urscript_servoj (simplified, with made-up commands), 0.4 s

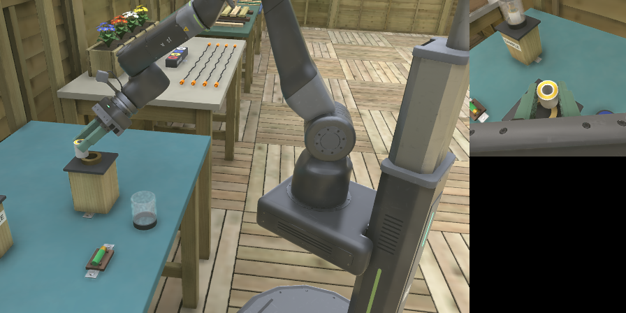R joints -31 36 89 78 34 79, 502 393 171, 25 78 -57, 95 -31 0, 28. Torso joints 416. Base. Camera -322 853 628, 54 -69 -48, -77 -63 4
servoj([-0.5457, 0.6203, 1.5492, 1.3547, 0.5873, 1.3735])
rq_move(190)
set_torso([0.416])
set_base([0.000, 0.000, 0.0000])

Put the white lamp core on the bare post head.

servoj([-0.5418, 0.6250, 1.5484, 1.3500, 0.5858, 1.3717])
rq_move(198)
set_base([0.000, 0.000, -0.0001])
